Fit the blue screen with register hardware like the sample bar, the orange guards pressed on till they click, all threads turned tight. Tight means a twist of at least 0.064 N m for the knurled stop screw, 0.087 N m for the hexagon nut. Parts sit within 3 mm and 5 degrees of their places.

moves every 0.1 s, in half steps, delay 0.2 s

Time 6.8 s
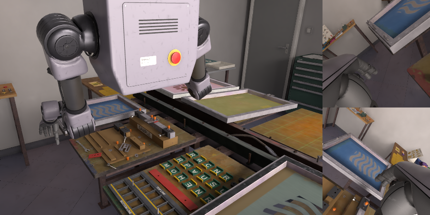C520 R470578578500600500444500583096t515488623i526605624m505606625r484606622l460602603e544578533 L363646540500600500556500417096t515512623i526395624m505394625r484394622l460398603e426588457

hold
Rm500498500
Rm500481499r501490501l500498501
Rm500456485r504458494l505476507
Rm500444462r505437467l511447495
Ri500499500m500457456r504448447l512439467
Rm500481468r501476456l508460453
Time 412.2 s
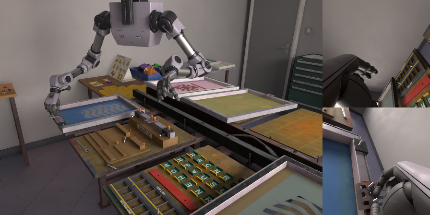C520 R330650627499600501490501401003t516533609i522559610m505544574r489540566l473538559e373581718 L509589527529574439572526565096t515512623i526395624m505394625r484394622l460398603e562577632

Rt500499500i500494500
Rt501503497i500496497m500500499
Rt501504497m500500498r500500499l500500499
Rt501507497i500496497r500500498l500500498
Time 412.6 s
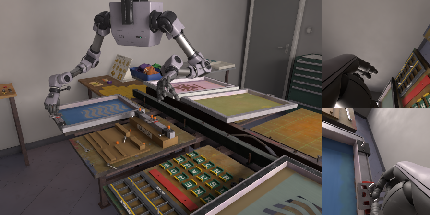C520 R331650627499600501495500400000t515534609i521554611m505544574r489540566l473538559e372580717 L509589527529574439572526565096t515512623i526395624m505394625r484394622l460398603e562577632

Rm500500498
Rt501507498i500494498m500500498r500500498
R500502500500502500500t501508497i499493497m500500498l500500499
R500502500500512500500
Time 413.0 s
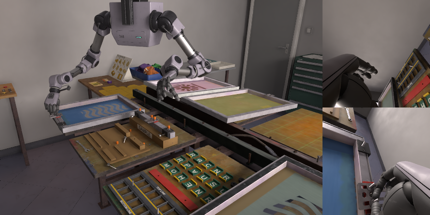C520 R331650627499600501495501400000t515535608i522554610m505544572r489540564l473538558e372581717 L509589527529574439572526565096t515512623i526395624m505394625r484394622l460398603e562577632

R500502502500526500500t502509496i500492495m500500499r500501499l500500499
R500502502500532500500
R500502502500534500500t502510495i499491494m500500499r500501499l500501499
R500502502500522500500
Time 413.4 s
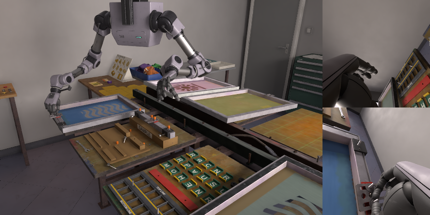C520 R331650627499600500483500401000t514535609i521554610m505544570r489541563l473538557e374581718 L509589527529574439572526565096t515512623i526395624m505394625r484394622l460398603e562577632

R500502500500510500500t503512495i499490494m500500499r500500499
hold
Rt503513494i499489493m500500499r500500499l500500499
R500502500500502500500
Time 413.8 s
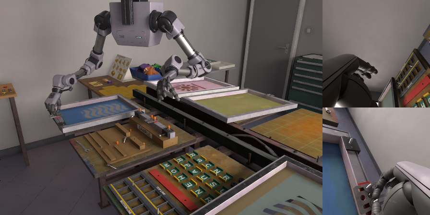C520 R331650627499600501471500404000t514535609i521554610m505544569r489541562l473539556e378583718 L509589527529574439572526565096t515512623i526395624m505394625r484394622l460398603e562577632

R500502502500510500500t503514493i499487492m500500499r500500499
R500502502500520500500
R500502502500526500500t504515492i499486490m500500499r500500499l500500499
R500502502500526500500
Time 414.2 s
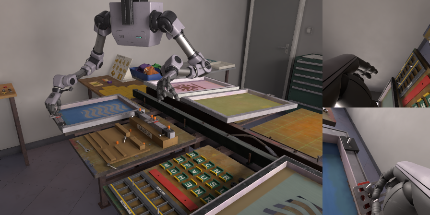C520 R331650627500600501467500406000t514536609i521554610m505544568r488541561l473539555e379584718 L509589527529574439572526565096t515512623i526395624m505394625r484394622l460398603e562577632

R500502502500528500500t504517491i499485489m500500499
R502502500500528500500
R502502500500526500500t504518490i499484488m500500499r500500499
R500502502500526500500
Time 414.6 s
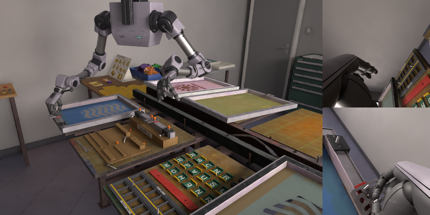C520 R331650627500600500449500414000t514536609i521554610m505544568r488541560l473539554e384586716 L509589527529574439572526565096t515512623i526395624m505394625r484394622l460398603e562577632

R500502500500518500500t505519489i499483487m500500499l500501499
hold
Rt505520488i499482486m500500499r500501499
hold
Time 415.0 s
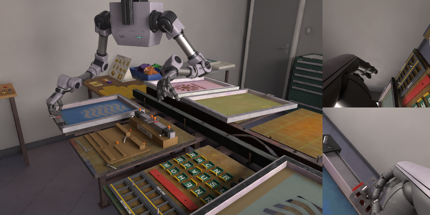C520 R331650628500600500437500422000t514536609i521554610m505544567r488541559l473539553e388588715 L509589527529574439572526565096t515512623i526395624m505394625r484394622l460398603e562577632

R502502500500502500500t505521488i498481485
R502502500500510500500t505522487i498480484m500501499r500500499l500500499
R502502500500520500500
R500502500500524500500t506523486i499479483
R500502500500526500500
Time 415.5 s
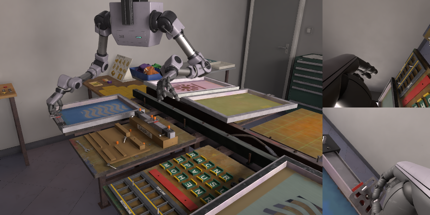C520 R331650628500600500435500424000t514536609i521554610m505544566r488542558l472540553e390588714 L509589527529574439572526565096t515512623i526395624m505394625r484394622l460398603e562577632

R500502500502528500500t506524485i498478482m500500499
R502502500500528500500
R502502500500526500500t506525484i498477481r500501499
R502502500500526500500
